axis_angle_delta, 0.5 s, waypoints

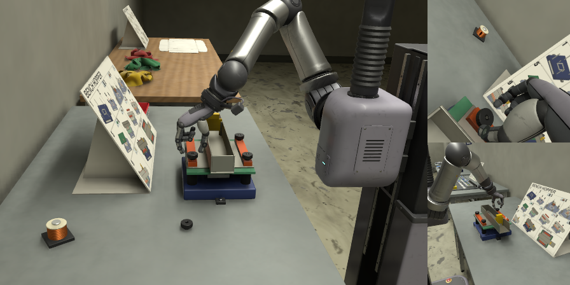R 436 -46 123, -1 0 -100, 100 7 -1, 19, tips 12 17 104, 13 61 105, 5 36 62, -8 34 55. Base. Camera 480 878 522, -10 -92 -38, -100 9 4

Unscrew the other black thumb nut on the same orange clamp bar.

position: -0.1 0.0 -0.8; rotation: -0.01 -0.01 -1.00 77.4; gripper: 2.0; thumb: 0.0 0.0 0.0; index: 0.0 0.1 0.1; middle: 0.0 0.0 0.0; ring: 0.0 0.0 0.0
base: 0.0 0.0 0.0
